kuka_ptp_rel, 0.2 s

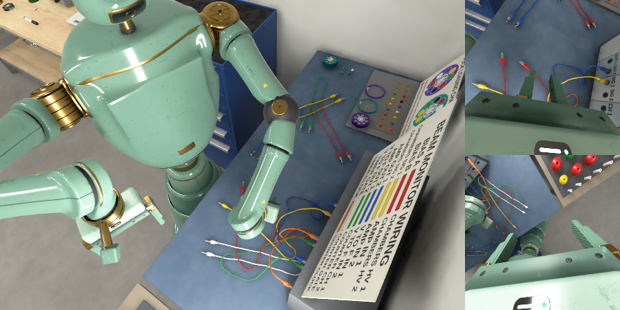R joints 120 48 -100 109 -109 115 -159, 419 -224 405, 0 0 -100, 0 -100 0, 110. L joints 78 2 -111 62 141 -136 58, 406 128 116, -36 58 -73, 84 54 1, 28. Torso joints 428. Base. Camera 749 -115 993, -52 23 -82, 55 83 -11

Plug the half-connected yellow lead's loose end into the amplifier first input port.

L: PTP_REL {A1 -0.14, A2 -0.45, A3 -0.20, A4 -2.25, A5 3.37, A6 2.65, A7 4.02}
